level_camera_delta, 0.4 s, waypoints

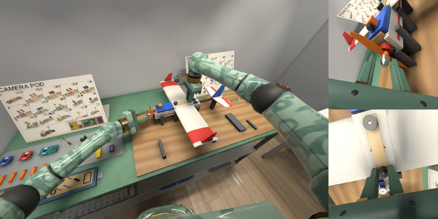R 143 414 481, -1 100 0, -31 0 95, 18. L -97 461 402, 70 23 68, 17 87 -47, 29. Base. Head -8 46. Camera 562, 0 72 69, 100 0 0

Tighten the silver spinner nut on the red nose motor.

R500503500500501499494 L500500502499500500500 B500500501
